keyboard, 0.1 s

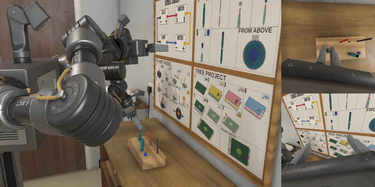R 32 54 808, 68 7 73, 73 -13 -67, 110. L -9 422 1053, 47 88 3, 7 -1 -100, 13. Camera 540, 0 24 97, 100 1 0

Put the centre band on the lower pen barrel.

L> f2 x13
